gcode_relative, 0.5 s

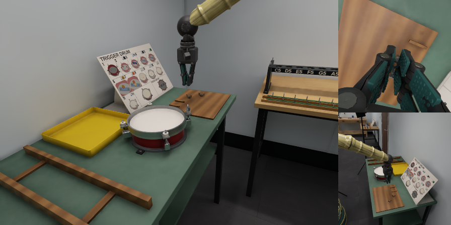R 823 -369 129, 1 1 -100, 100 5 1, 10. Base. Camera 491 482 417, 41 -80 -44, -90 -43 -6

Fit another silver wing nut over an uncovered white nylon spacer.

G91 G1 X32.7 Y103.8 Z19.3 A-0.1 B0.2 C0.0 S0.0
